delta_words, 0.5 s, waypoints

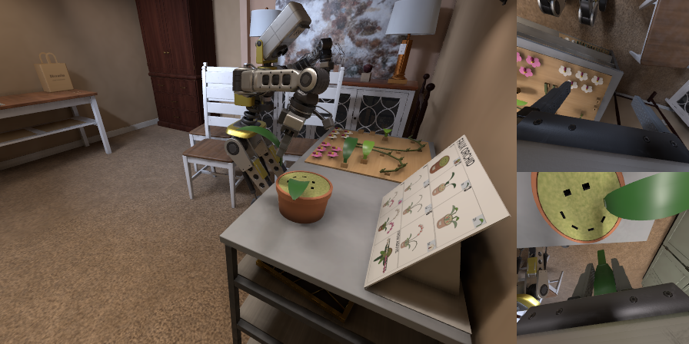R 71 273 660, -32 94 10, -31 0 -95, 31. L 400 198 1508, 12 99 -6, 41 0 91, 110. Base. Camera 1244, 0 46 89, 100 0 0

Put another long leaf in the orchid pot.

R right 26 down 40 away 5 ccw 2 close 31 L right 0 B500500500
